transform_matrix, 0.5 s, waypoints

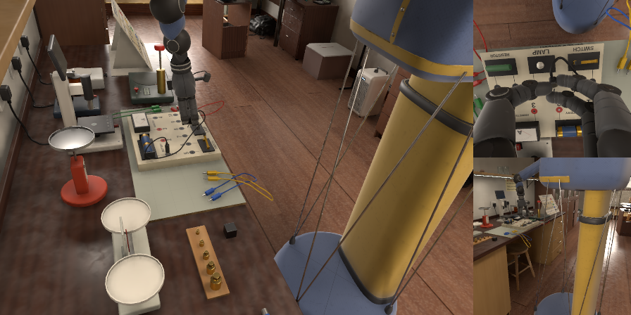R 606 -240 857, -14 -2 -99, 1 100 -2, 0, tips 0 -11 159, 15 15 162, -15 1 156. Base. Camera 733 731 1431, -24 -77 -59, -97 23 9
matrix: -0.990 0.012 -0.140 0.606 0.015 1.000 -0.020 -0.240 0.140 -0.022 -0.990 0.857; gripper: 0.000; thumb: 0.000 -0.011 0.159; index: 0.015 0.015 0.162; middle: -0.015 0.001 0.156
base: 0.000 0.000 0.000

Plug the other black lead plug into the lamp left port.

matrix: -0.822 0.048 -0.568 0.618 0.160 0.976 -0.150 -0.242 0.547 -0.214 -0.809 0.830; thumb: 0.000 0.005 0.148; index: 0.015 -0.005 0.151; middle: -0.015 -0.005 0.153
